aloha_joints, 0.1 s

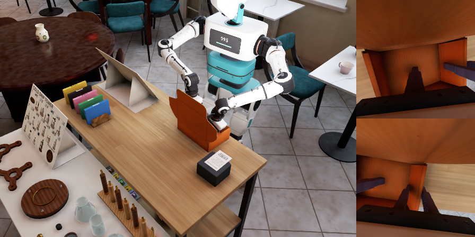R joints 82 6 -95 79 84 -82 81, 461 24 842, 0 0 -100, -14 -99 0, 36. L joints 89 41 -112 89 108 -56 30, 484 152 817, -5 -33 -94, -15 -93 34, 0. Torso joints 362. Base. Camera 1512 818 1943, -59 -49 -64, -65 76 1
[1.551, 0.717, -1.950, 1.549, 1.880, -0.976, 0.530, 0.00, 1.432, 0.108, -1.664, 1.371, 1.458, -1.435, 1.420, 0.28, 0.362, 0.000, 0.000, 0.000]

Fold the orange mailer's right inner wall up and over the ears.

[1.540, 0.712, -1.954, 1.542, 1.879, -0.969, 0.525, 0.00, 1.404, 0.104, -1.685, 1.354, 1.433, -1.410, 1.415, 0.28, 0.362, 0.000, 0.000, 0.000]
